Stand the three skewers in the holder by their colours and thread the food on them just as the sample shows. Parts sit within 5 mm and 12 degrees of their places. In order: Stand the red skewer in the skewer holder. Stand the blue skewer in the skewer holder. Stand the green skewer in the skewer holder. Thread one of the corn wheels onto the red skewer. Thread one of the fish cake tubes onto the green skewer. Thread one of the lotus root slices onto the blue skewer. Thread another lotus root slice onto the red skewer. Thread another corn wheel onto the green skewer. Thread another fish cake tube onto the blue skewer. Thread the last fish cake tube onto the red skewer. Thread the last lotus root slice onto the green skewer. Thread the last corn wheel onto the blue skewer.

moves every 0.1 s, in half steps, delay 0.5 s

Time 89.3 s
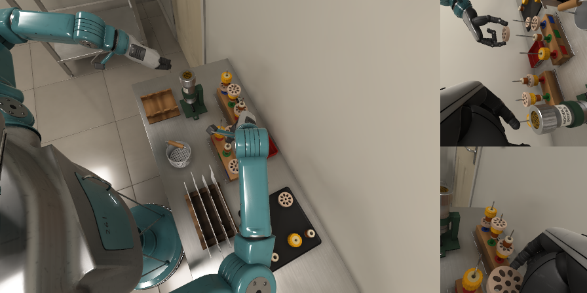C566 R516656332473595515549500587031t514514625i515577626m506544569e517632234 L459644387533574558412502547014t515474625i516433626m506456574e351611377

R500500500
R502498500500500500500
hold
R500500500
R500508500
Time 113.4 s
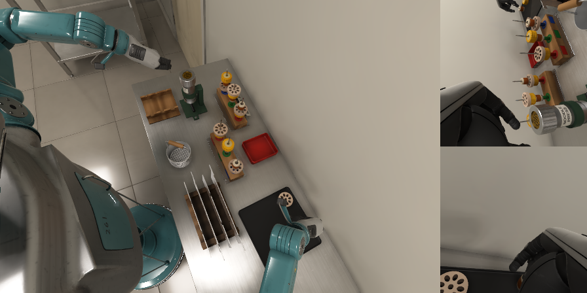C566 R574690265503595531600500491025t515519624i516575625m506543574e514644187 L459644387533574558412502547014t515474625i516433626m506456574e351611377

hold
R508512500
R515524498
R517536496e501504513
R513540497
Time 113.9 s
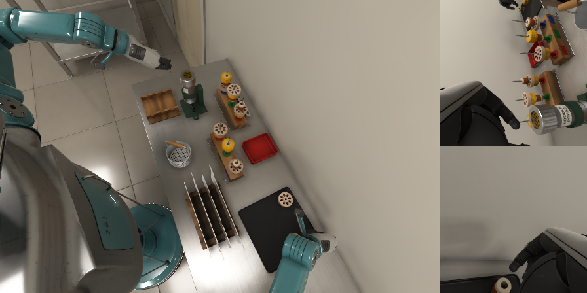C566 R583694257507595530598500478025t515519624i516575625m506543574e514644187 L459644387533574558412502547014t515474625i516433626m506456574e351611377

R509536498
R502530500
R500516502
R500506500
hold
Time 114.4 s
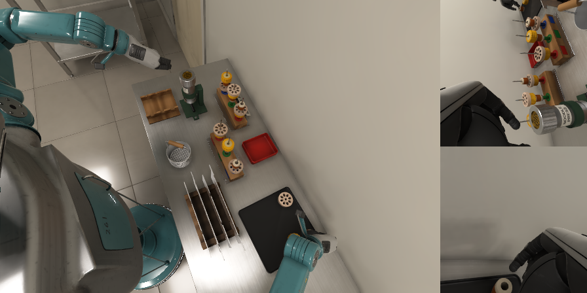C566 R586698256507595530598500478025t515519624i516575625m506543574e514645189 L459644387533574558412502547014t515474625i516433626m506456574e351611377

hold
Rt500503500i499498500
Rt500505500i499496500
Rt500505500i500496500
Rt500505500i500496500
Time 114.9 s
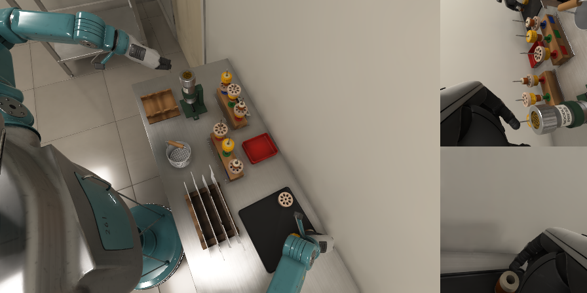C566 R587704256507595530598500478025t515519624i516575625m506543574e513647190 L459644387533574558412502547014t515474625i516433626m506456574e351611377

Rt500504500i500496500
Rt500504500i500496500
Rt500504500i500496500
Rt500504500i500496500
Rt500504500i500496500
Rt500502499i500498499
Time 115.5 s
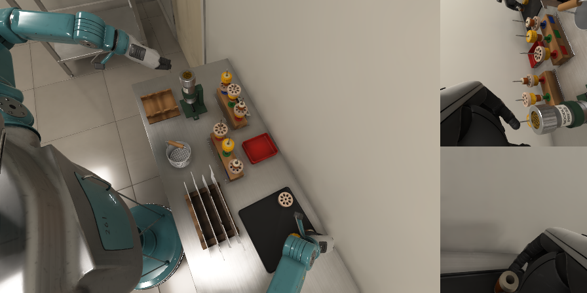C566 R587704256507595530598500478017t515525624i515570625m506543574e513647190 L459644387533574558412502547014t515474625i516433626m506456574e351611377

R500498502t500502499i501498499m500500498
R497484503t500504499i501496499m500500497
R491466510
R474456530500498500500i500496500m500500497
R454454552500496502500
R442452566500494502500
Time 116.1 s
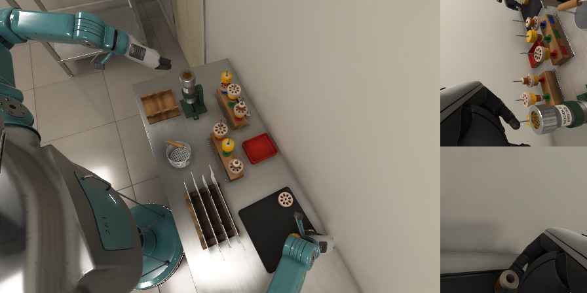C566 R587704256507595530598500478011t515529624i515566625m506543574e513647190 L459644387533574558412502547014t515474625i516433626m506456574e351610377

R438450571500494500500e510492525
R438448573500494500500
R438450573500494500500
R436450572500494500500
R436452572500494500500
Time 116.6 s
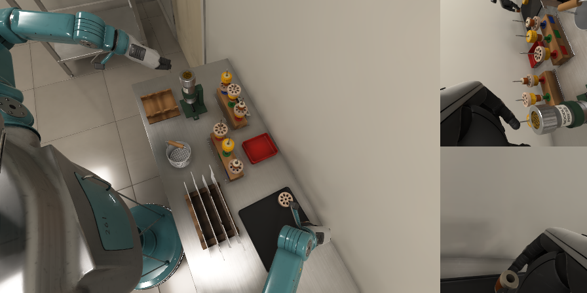C566 R580695264506595530598500480010t515530624i515566626m507543569e514646191 L459644387533574558412502547014t515474625i516433626m506456574e351611377

R436454572500494502500
R435454574500494502500e506488564
R435456574500494500500e503484567
R435456574500494500500e499486570
R435456574500494500500e493486575
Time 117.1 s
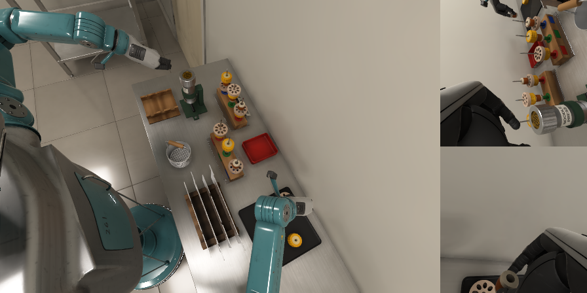C566 R564681283505595531599499485009t515530624i515565626m507543569e516645200 L459644387533574558412502547014t515474625i516433626m506456574e351611377

R433458576500494500500e490484578
R433462576500494500500e486482579
R432464578500494500500e480482579
R432468578500494500500e473480580
R430474579500494500500e467480578
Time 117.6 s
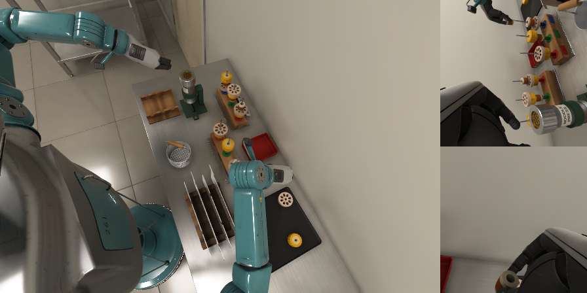C566 R547669302503595531600500490009t515530624i515565626m507543569e517642217 L459644387533574558412502547014t515474625i516433626m506456574e351611377

R430480579500494500500e462480577
R430486579502492500500e461478572
R430492579502492500500e464460569
R433496574500494500500e465448563
R450496557500496500500e471452548
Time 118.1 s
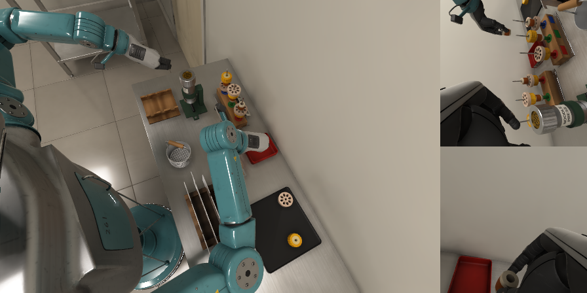C566 R529660323502595531600499496009t515530624i515565626m507543569e513638238 L459644387533574558412502547014t515474625i516433626m506456574e351611377

R465498539e477466531
R483500518e488482515
R494500507
hold
hold
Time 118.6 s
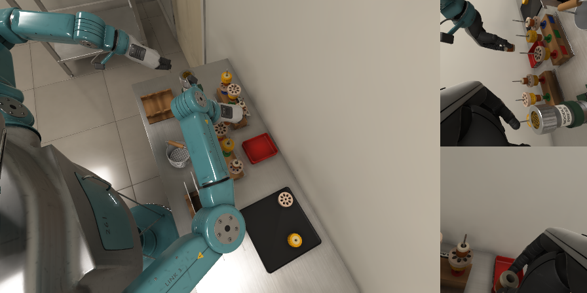C566 R511657343500595530600500501009t515530624i515565626m507543569e503629257 L459644387533574558412502547014t515474625i516433626m506456574e351611377

R500508498
R499516498e505498497
R498520500e505496497
R500520500e505496497
R502530500e503498497
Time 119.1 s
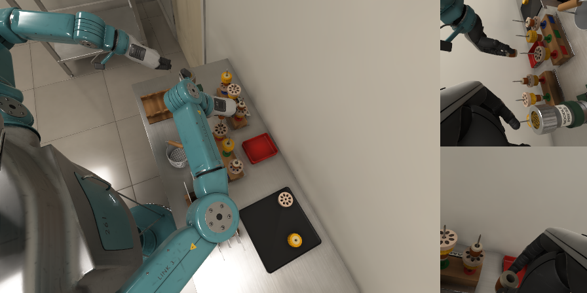C566 R508657347500595531600500502009t515530624i515565626m507543569e500624261 L459644387533574558412502547014t515474625i516433626m506456574e351610377

R502540499e503500497
R500556500e499514498
R500566500e497528497
R500558500
R500540500
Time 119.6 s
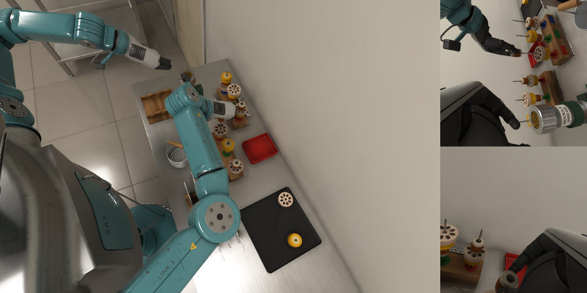C566 R508662347500595531600500502009t515530624i515565626m507543569e501624261 L459644387533574558412502547014t515474625i516433626m506456574e351611377

R500518500
hold
R500500500
hold
Rt501502499i500498499
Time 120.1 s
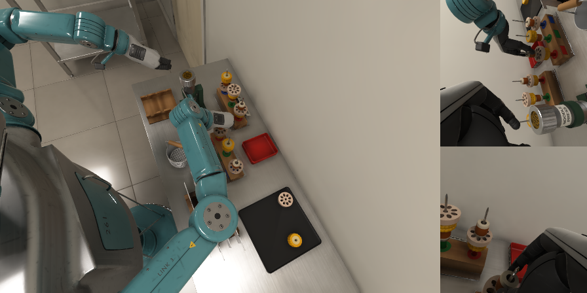C566 R508676347500595531600500502009t515530624i515565626m507543569e500628260 L459644387533574558412502547014t515474625i516433626m506456574e351611377

Rt500501500i500499500
R500498500t500499500i500501500
R500496500t500499500i500502500
Rt500498500i500502500
R500496500t500497500i500503500
R500494500t500494500i500505500m500500501
R500478498t500489500i500510500m500500502
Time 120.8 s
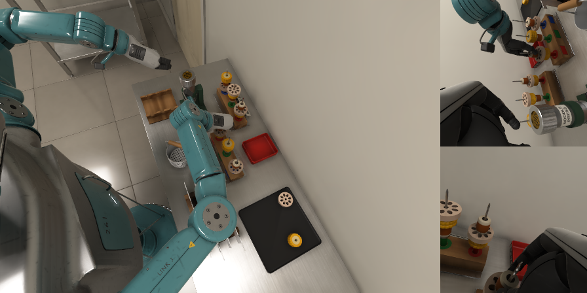C566 R508678347500595531600500502009t515530624i515565625m507543569e500629260 L459644387533574558412502547014t515474625i516433626m506456574e351611377

R501460494t500485500i500514500
R512446476500502500500t500483500i500515500m500500504e525470482
R523442452500506500500t500488500e545452462
R534444430502508500500e555456446
R542452416502510500500e557472432
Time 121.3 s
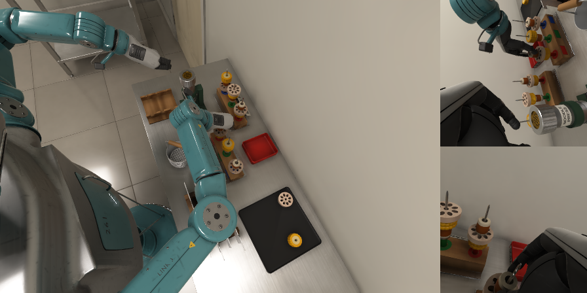C566 R508676347500595531600500502015t515526624i515569626m507543569e500629260 L459644387533574558412502547014t515474625i516433626m506456574e351611377

R550462412502512500500e552482425
R556472411500512500500
R567486418500512500500
R577502425502512500500
R585520435502512500500e527506428
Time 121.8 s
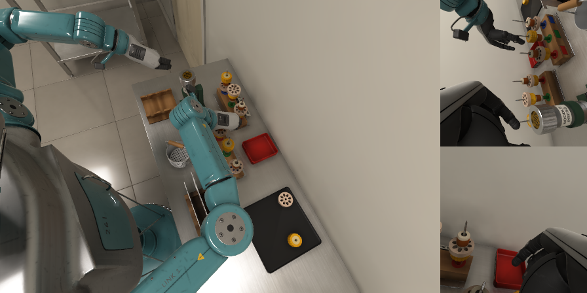C566 R512663338501595532600500499043t515507624i515587626m507543574e508620253 L459644387533574558412502547014t515474625i516433626m506456574e351611377

R587534444500512500500
R585544452500512500500
R580554453502510499500
R577564452502510499500
R570570452502512499500
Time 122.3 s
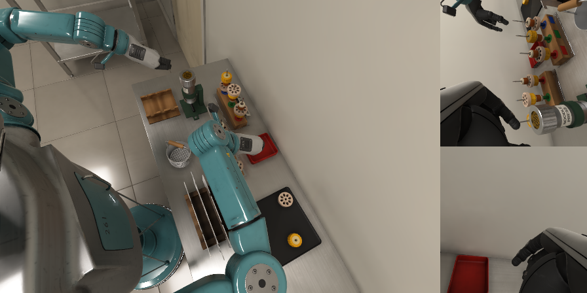C566 R528657316504594534599500488044t515506624i515587626m507543574e520619232 L459644387533574558412502547014t515474625i516433626m506456574e351610377

R561576454502512499500
R553582454502512499500
R547584454502510500500
R542582457502510500500
R533564467502508499500
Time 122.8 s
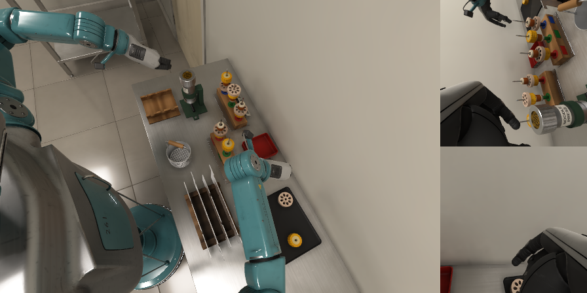C566 R550670302508594534598500478044t515506624i515587626m507543574e523624218 L459644387533574558412502547014t515474625i516433626m506456574e351611377

R522544479500506498500
R511522488
hold
hold
hold
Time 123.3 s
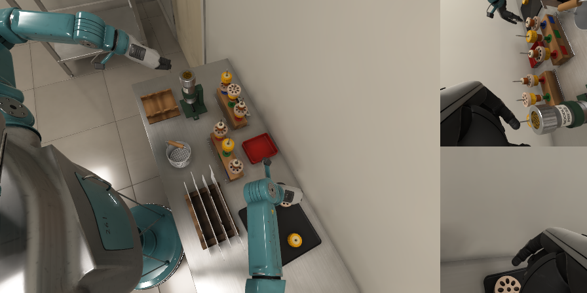C566 R564691290511593535595500469044t515506624i515587626m507543574e521634210 L459644387533574558412502547014t515474625i516433626m506456574e351611377

R507510498
R516522496
R516534496e496506507
R514538495
R507536498
R502530499
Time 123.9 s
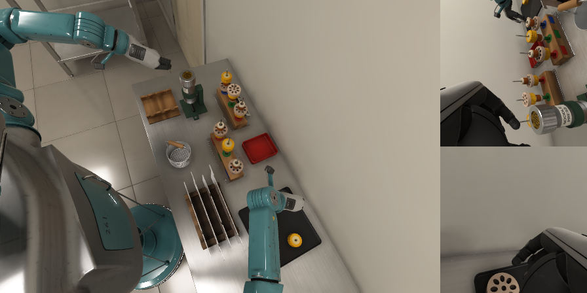C566 R567697287513593535594500466044t515506624i515587626m507543574e520637209 L459644387533574558412502547014t515474625i516433626m506456574e351611377

R500516500
R500506500
hold
hold
Rt500506500i500496500
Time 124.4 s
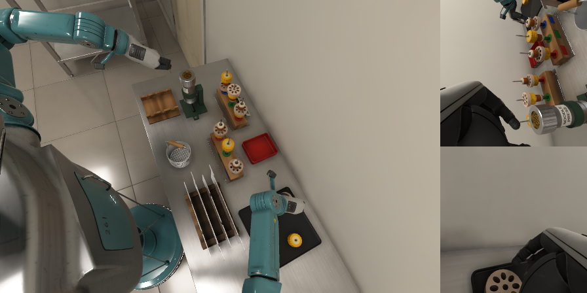C566 R570705286513593535594500466044t515506624i515587626m507543574e519640211 L459644387533574558412502547014t515474625i516433626m506456574e351611377

hold
Ri500496500
Rt500504500i500496500
Rt500504500i500495500
Ri500495500
Rt500503500i500495500
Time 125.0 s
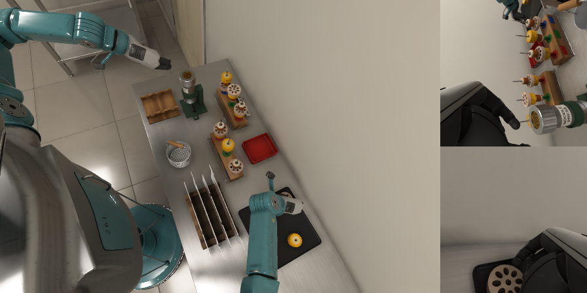C566 R570707286513593535594500466041t515508624i515585626m507543574e518641211 L459644387533574558412502547014t515474625i516433626m506456574e351611377

Rt500501500i500498500
Rt500502500i500497500m500500498
Rt500504500i500497500m500500497
R498490501
R495472505i500496499m500500497
R483452516t499504499
R464438534500498500500
R448430549500496500500e509472521
R440426555500494500500e509468529
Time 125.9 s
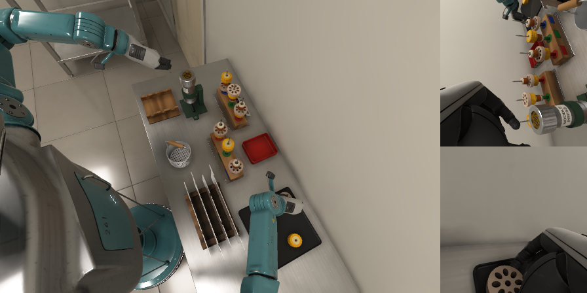C566 R570707286513593535594500466033t516513625i515578626m507543572e518641211 L459644387533574558412502547014t515474625i516433626m506456574e351611377

R438426554500494500500
R437424554
R435426551500496502500
R435428551500496502500t501503500
R434430549500496500500e496468548
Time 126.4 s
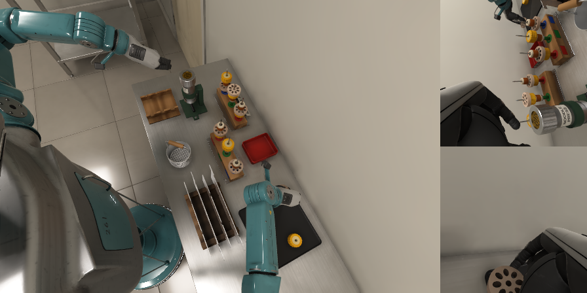C566 R563694292513593535595500467031t515514624i515577625m507543569e520636213 L459644387533574558412502547014t515474625i516433626m506456574e351611377

R432430548500494500500e493464552
R429436552500494500500e487470557
R423446557500496500500e479478565
R419464560500496500500e472484569
R416482561500496500500e465490572
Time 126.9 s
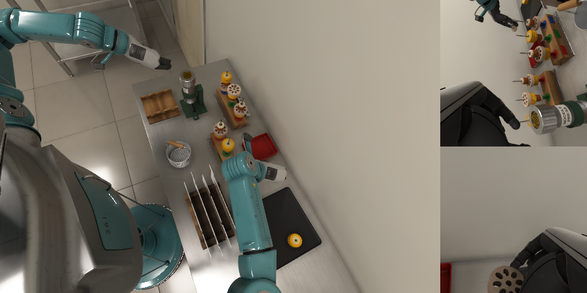C566 R547675306511593536596500471031t515515624i515577625m507543569e521630223 L459644387533574558412502547014t515474625i516433626m506456574e351611377

R428496554500496500500
R448504540500496500500
R469506523
R487504509
hold
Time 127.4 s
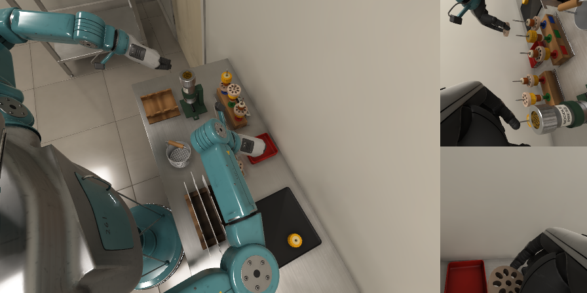C566 R527660321510593536597500475030t515515624i515577625m507543569e516623239 L459644387533574558412502547014t515474625i516433626m506456574e351611377

hold
hold
R500508500
R500516500
R502518500
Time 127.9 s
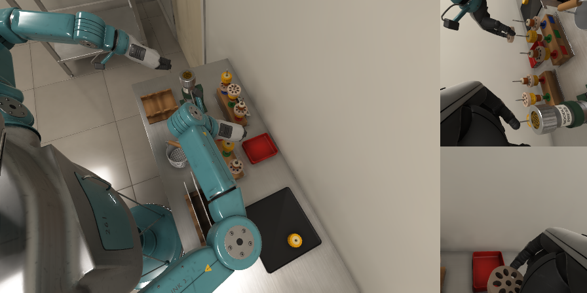C566 R515660330509593537597499478030t515515624i515577625m507543569e510623250 L459644387533574558412502547014t515474625i516433626m506456574e351611377

R502518500
R500520500
R500526500
R500538500
R500550498e497520497
R500546500
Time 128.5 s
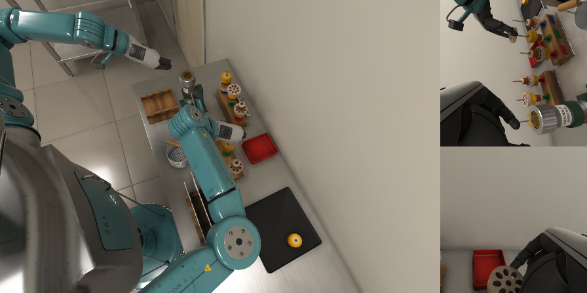C566 R515663330509593536597500478030t515515624i515577625m507543569e510624250 L459644387533574558412502547014t515474625i516433626m506456574e351611377

R500532500
R500516500
hold
hold
hold
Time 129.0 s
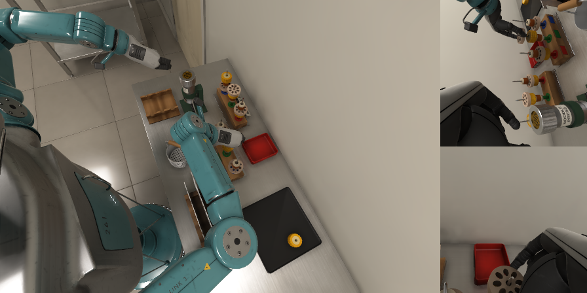C566 R515671330509593537597500478030t515515624i515577625m507543569e509629249 L459644387533574558412502547014t515474625i516433626m506456574e351610377

Rt500502500i500498500
R500498500t501500500i500499500
R500496500t500499500i500501500
Rt500498500i500502500
R500496500t500497500i500503500
R500494500t500497500i500503500
R500478500t500493500i500508500m500500502
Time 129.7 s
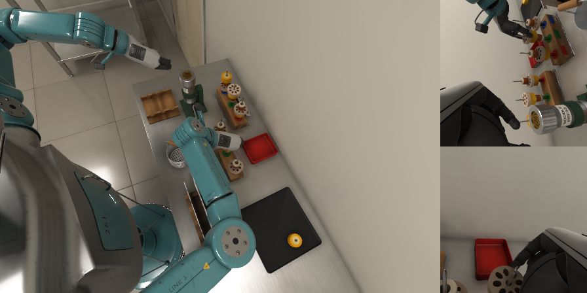C566 R515676330509593537597500478030t515515624i515577625m507543569e509631249 L459644387533574558412502547014t515474625i516433626m506456574e351610377

R501462496m500500503
R508456475500498500500m500500504
R517464451500494500500
R529480427500492500500e546488425
R540496409500490500500e548492403
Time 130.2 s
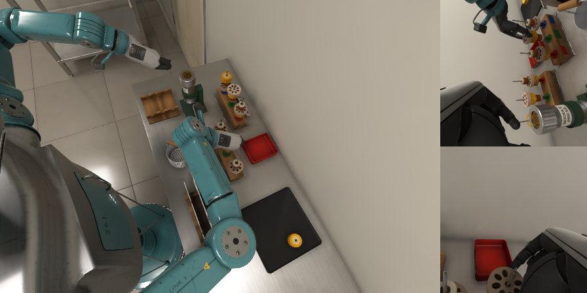C566 R515675330509593537597500478035t515512624i515580625m507543569e509630249 L459644387533574558412502547014t515474625i516433626m506456574e351610377

R548510403500488502500e541502389
R551520406500488502500e532504384
R555528409498488500500e521504386
R558532412498490500500e511504385
R559534414500490500500e502502387
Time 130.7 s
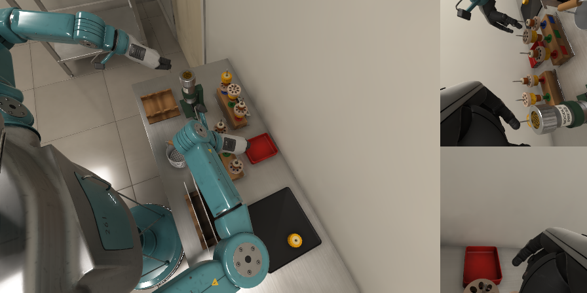C566 R519666321508592537598499481044t515506624i515587625m507543574e515627240 L459644387533574558412502547014t515474625i516433626m506456574e351611377

R561536417500490500500e495500391
R561538417500488502500e488498396
R562538419500488500500e482496402
R564538419500490500500e477494413
R566540422500490500500e476494426
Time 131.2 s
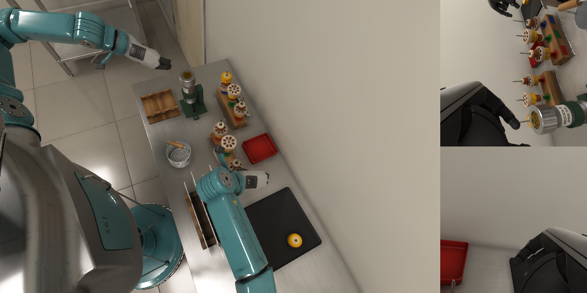C566 R532671296504593537600500491044t515506624i515587625m507543574e523627209 L459644387533574558412502547014t515474625i516433626m506456574e351610377

R569542425500488500500e475494436
R569544425500488500500e478496449
R570542429500490500500e483494463
R565540434500490500500
R552532449
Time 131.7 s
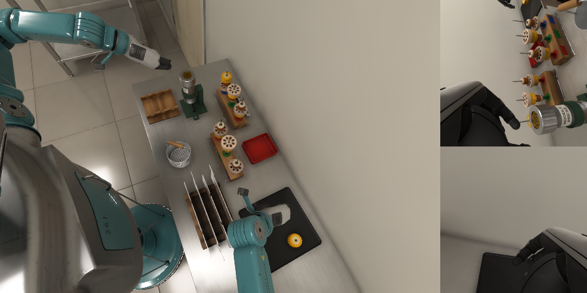C566 R548681274499593537600500502044t515506624i515587625m507543574e519627183 L459644387533574558412502547014t515474625i516433626m506456574e351610377

R536522466500496498500
R519510484
R505502495500498500500
hold
R500500502
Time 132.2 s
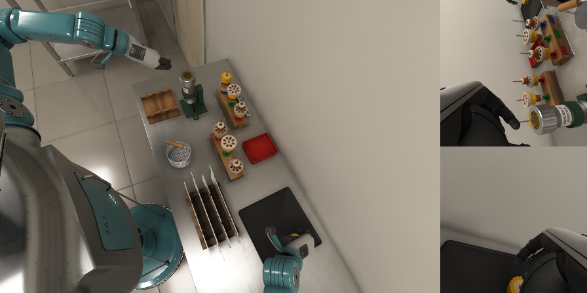C566 R565692255495593537599500512044t515506624i515587625m507543574e514625171 L459644387533574558412502547014t515474625i516433626m506456574e351611377

R502502500t500504500i500496500
R508512502
R514522503t500505500i500495500m500500498
R516534502t500501500i500499500m500500501
R514540502t500504500i500496500m500500499
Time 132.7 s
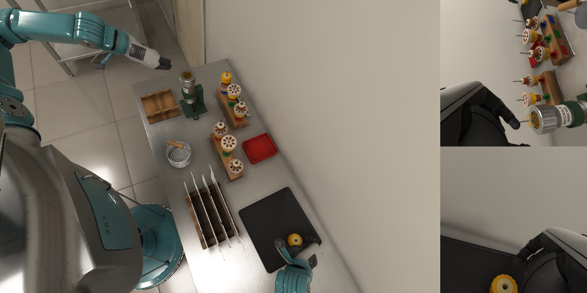C566 R570695250495593537599500515044t515506624i515587625m507543574e513625170 L459644387533574558412502547014t515474625i516433626m506456574e351611377

R508538500t500501500i500500501m500500501
R502530500
R500518500i500501500
hold
hold
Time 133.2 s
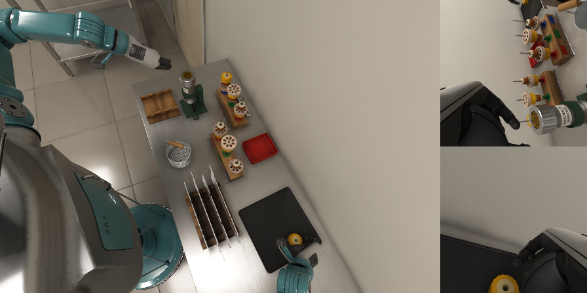C566 R572699251495593537599500514037t515511624i515582625m507543573e514627172 L459644387533574558412502547014t515474625i516433626m506456574e351611377

hold
Rt500505500i500495500
hold
Rt500505500i500495500
Rt500504500i500495500
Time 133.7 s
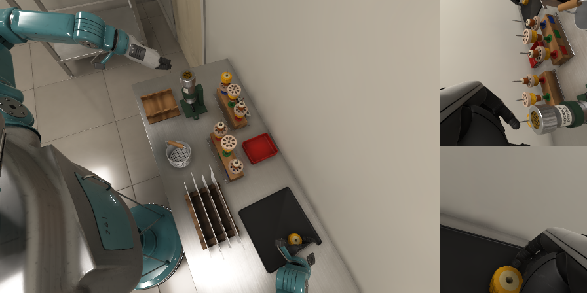C566 R573706251495593537599500514036t515512624i515582625m507543574e514631174 L459644387533574558412502547014t515474625i516433626m506456574e351611377

Rt500504500i500495500
Ri500495500
Rt500501500i501498500
Rt500505499i501495499m500500498
R500490502m500500497
R497472505t500507499i500494499m500500497
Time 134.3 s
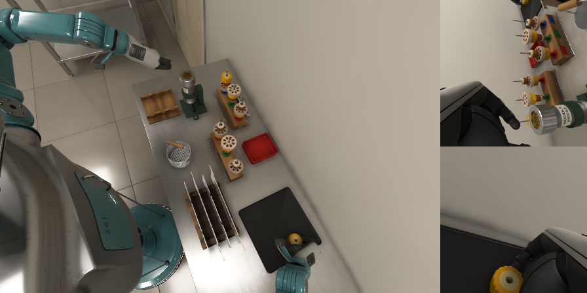C566 R573706251495593537599500514027t515517624i515575625m507543574e514631174 L459644387533574558412502547014t515474625i516433626m506456574e351611377

R487452517m500500497
R471436534m500500497e503474495
R459428547m500500497e508474502
R454426556i501494499m500500497
R450428559
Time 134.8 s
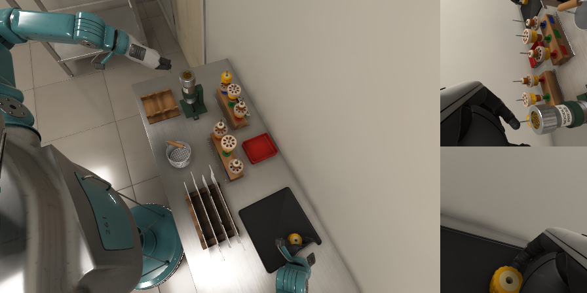C566 R573704251495593537599500514025t515518624i516573625m507543572e514630174 L459644387533574558412502547014t515474625i516433626m506456574e351611377

R447430563
R444436566m500501499
R443442570
R443446570e521484555
R440448571
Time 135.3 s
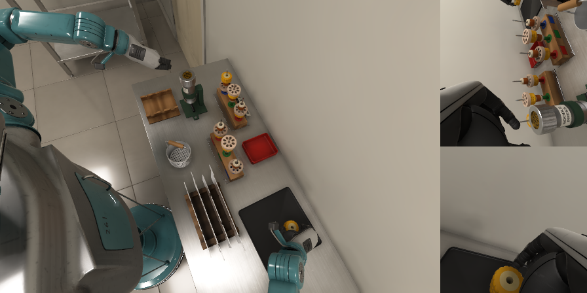C566 R564687262495593537599500514025t515519624i515573625m507543567e516625174 L459644387533574558412502547014t515474625i516433626m506456574e351611377

R440450573
R437456575
R437462577e514488582
R435468576e509486587
R435474576e504490590
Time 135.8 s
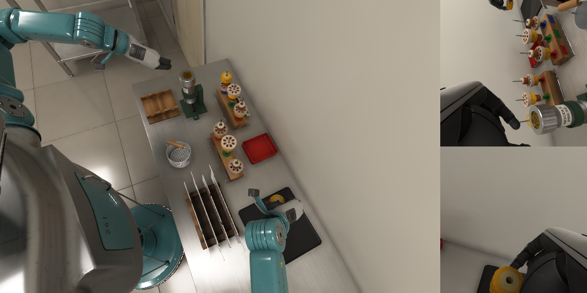C566 R550671279495593537599500514025t515519624i515573625m507544566e520622183 L459644387533574558412502547014t515474625i516433626m506456574e351611377

R435480576e497494592
R444490566e494496581
R460494550
R476500529
R491498512
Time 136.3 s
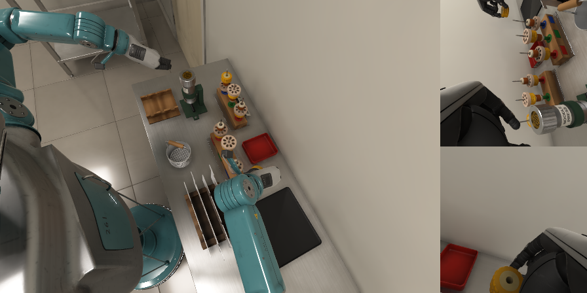C566 R533661299495593537599500514025t515519624i515573625m507544566e524619203 L459644387533574558412502547014t515474625i516433626m506456574e351611377

hold
hold
hold
R500508500
R500516498
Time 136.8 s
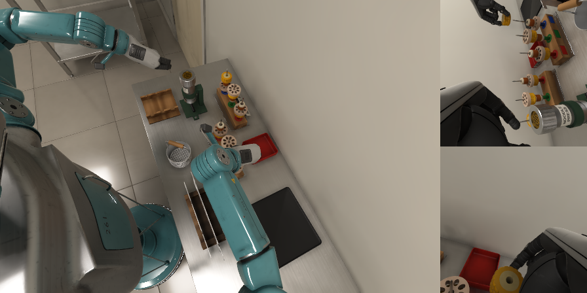C566 R522659313495593537599500514025t515519624i515573625m507544566e523618221 L459644387533574558412502547014t515474625i516433626m506456574e351611377

R500520498t501506499
R500522498
R500528500
R500534500
R500548500
R500558500
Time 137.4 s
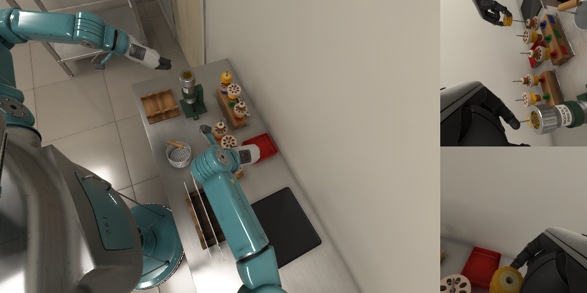C566 R522661313495593537599500514025t515519624i515573625m507544566e523619222 L459644387533574558412502547014t515474625i516433626m506456574e351611377

R500554500e494522500
R500536500
R500518500
hold
hold
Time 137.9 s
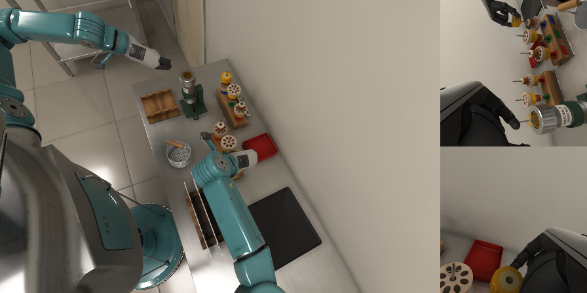C566 R522670313495593537599500514025t516519624i515573625m507544566e522624221 L459644387533574558412502547014t515474625i516433626m506456574e351611377

hold
R500498500t500504500i500496500
R500496500t500501500i500499500
Rt500499500i500501500
R500496500t500499500i500501500
